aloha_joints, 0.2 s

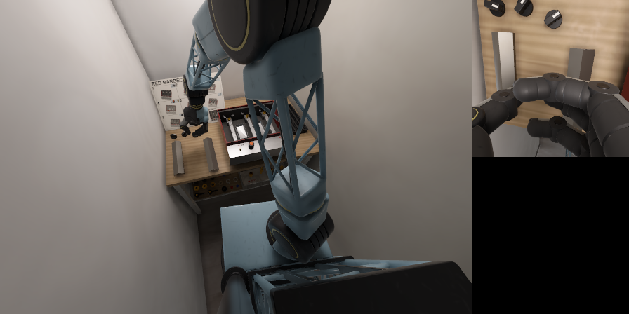R joints -32 24 -5 112 17 36 97, 600 330 161, 7 19 -98, 14 -97 -18, 21, tips 0 -43 176, 30 -23 134, 0 1 172, -30 -16 151. Torso joints 497. Base. Camera 9 195 795, 53 -7 -84, -13 -99 0
[-0.555, 0.418, -0.081, 1.963, 0.289, 0.632, 1.699, 0.14, 0.000, -0.043, 0.176, 0.030, -0.023, 0.134, 0.000, 0.001, 0.172, -0.030, -0.016, 0.151, 0.497, 0.000, 0.000, 0.000]

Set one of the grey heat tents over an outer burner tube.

[-0.622, 0.482, -0.057, 1.927, 0.305, 0.643, 1.766, 0.14, 0.000, -0.043, 0.176, 0.030, -0.024, 0.134, 0.000, 0.002, 0.172, -0.030, -0.016, 0.152, 0.497, 0.000, 0.000, 0.000]
